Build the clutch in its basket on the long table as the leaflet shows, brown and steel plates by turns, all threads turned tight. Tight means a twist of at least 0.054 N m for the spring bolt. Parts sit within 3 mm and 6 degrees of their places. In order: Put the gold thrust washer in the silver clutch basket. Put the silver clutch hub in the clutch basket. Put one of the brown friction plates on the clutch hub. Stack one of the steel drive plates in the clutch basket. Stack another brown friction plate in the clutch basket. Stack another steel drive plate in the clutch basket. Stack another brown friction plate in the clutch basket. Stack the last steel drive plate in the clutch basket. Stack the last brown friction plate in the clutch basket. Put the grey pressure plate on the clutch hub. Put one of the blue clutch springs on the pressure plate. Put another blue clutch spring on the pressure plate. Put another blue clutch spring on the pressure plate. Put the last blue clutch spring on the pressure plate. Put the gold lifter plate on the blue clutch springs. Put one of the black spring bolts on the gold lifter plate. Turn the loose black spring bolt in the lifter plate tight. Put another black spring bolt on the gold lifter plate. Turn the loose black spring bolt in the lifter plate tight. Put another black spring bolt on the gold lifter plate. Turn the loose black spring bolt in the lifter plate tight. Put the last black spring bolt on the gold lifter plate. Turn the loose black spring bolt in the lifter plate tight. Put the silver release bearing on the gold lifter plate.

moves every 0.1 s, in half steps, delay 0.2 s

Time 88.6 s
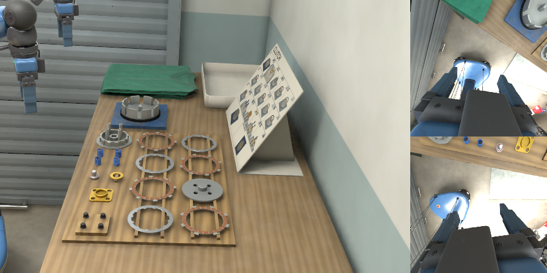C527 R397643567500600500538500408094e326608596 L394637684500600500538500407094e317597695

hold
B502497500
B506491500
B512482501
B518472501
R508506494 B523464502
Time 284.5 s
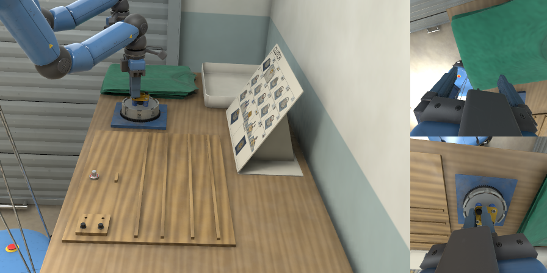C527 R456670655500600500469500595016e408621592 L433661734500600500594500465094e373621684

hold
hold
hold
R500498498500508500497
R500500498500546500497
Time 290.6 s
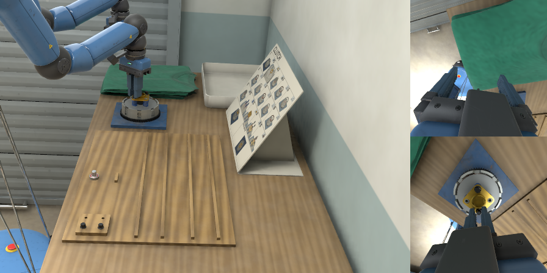C527 R456670655500600500593500462015e408622592 L433661734500600500594500465094e373621684

R500498500500392500500
R500500498500392500500
R500500500500416500500
R500500500500460500500
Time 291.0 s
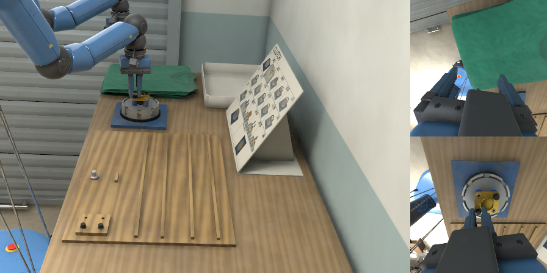C527 R456670655500600500587500550015e408622592 L433661734500600500594500465094e373621684

hold
hold
R500498500500502500491
hold
R500498500500500500500
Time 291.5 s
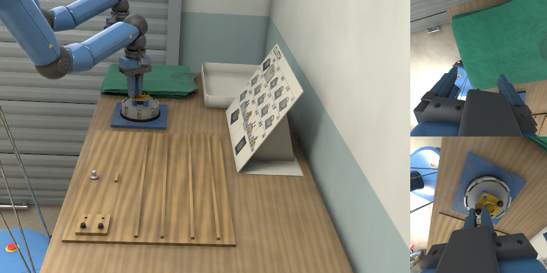C527 R456670655500600500581500558015e408621592 L433661734500600500594500465094e373621684

hold
hold
hold
R500500500
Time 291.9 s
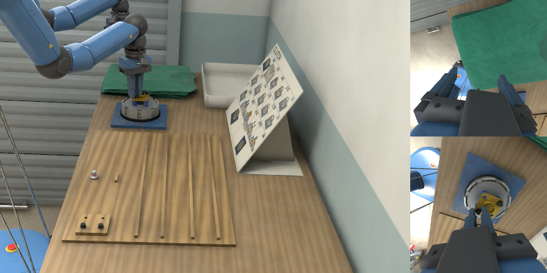C527 R456670655500600500581500558009e408621592 L433661734500600500594500465094e373621684

hold
R500500500500508500497
R500500500500546500497
R500500500500588500497
R500500500500604500497
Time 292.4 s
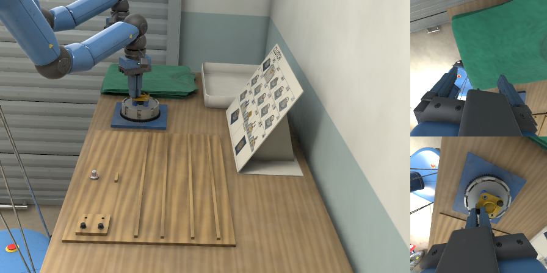C527 R456670655500600500589500545009e408621592 L433661734500600500594500465094e373621684

R500500500500608500500
R500500500500610500500
R500500500500610500500
R500500500500608500500
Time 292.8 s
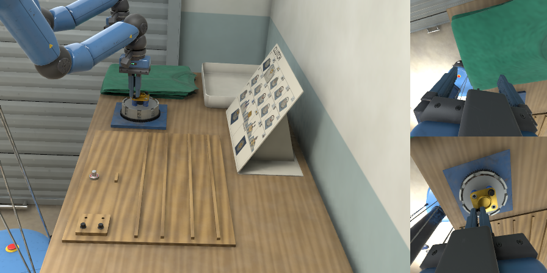C527 R456670655500600500597500476009e408621592 L433661734500600500594500465094e373621684

R500500500500608500500
R500500500500608500500
R500500500500610500497
R500500500500610500497
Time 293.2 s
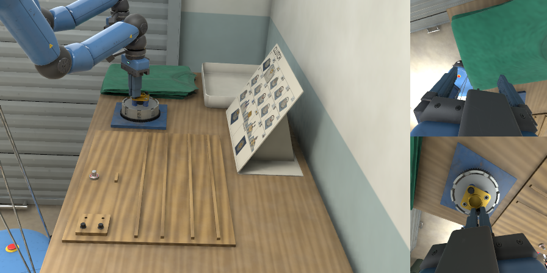C527 R456670655500600500547500412009e408621592 L433661734500600500594500465094e373621684

R500500500500610498497
R500500500500608498497
R500500500500608500500
R500500500502608500500
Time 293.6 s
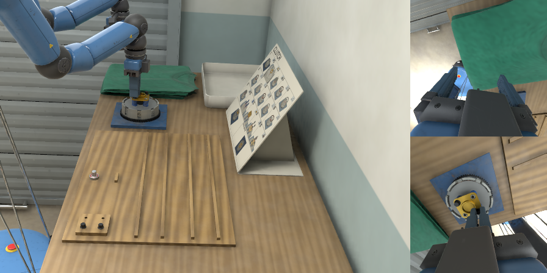C527 R456670655500600500456500410009e408621592 L433661734500600500594500465094e373621684

R500500500500610500500
R500500500500610500500
R500500500500610500500
R500500500500608500500
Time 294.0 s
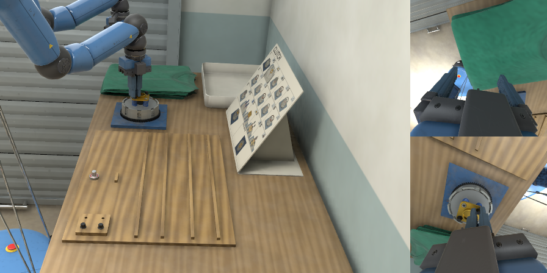C527 R456670655500600500407499463009e408621592 L433661734500600500594500465094e373621684

R500500500500600500500
R500500500500564498500
hold
hold
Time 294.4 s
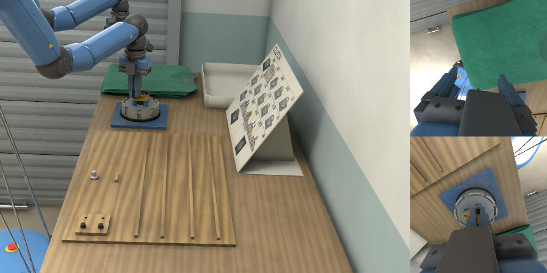C527 R456670655500600500407500537009e408622592 L433661734500600500594500465094e373621684

R500500500500500500500
R500500500500500500510
R500500500500500500506
hold
hold
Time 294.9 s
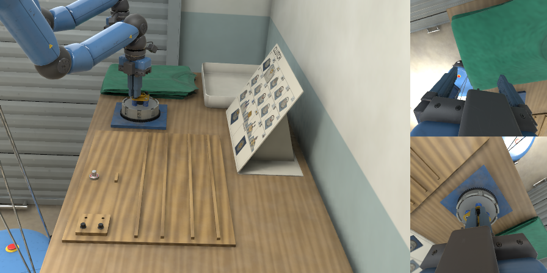C527 R456670655500600500409500541017e408622592 L433661734500600500594500465094e373621684

R500500498500492500500
R500500498500454500500
R500498500500412500500
R498498500500394500500
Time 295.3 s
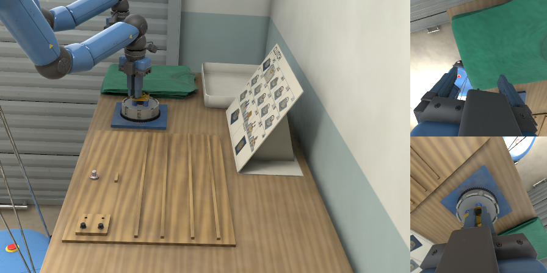C527 R456670655500600500404500527015e408622592 L433661734500600500594500465094e373621684

R498500500500392500500
R500500500500392500500
R500500500500390500500
R500498500500390500500
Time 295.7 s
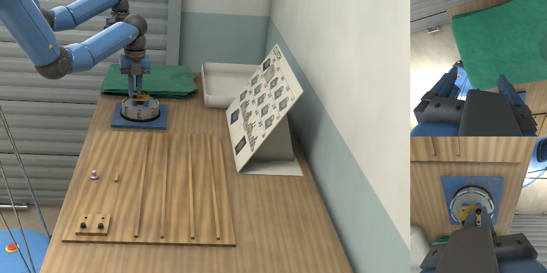C527 R456670655500600500415500447015e408622592 L433661734500600500594500465094e373621684

R500500500500392500500
R500500500500392500500
R500498498500392500500
R500498498500392500500
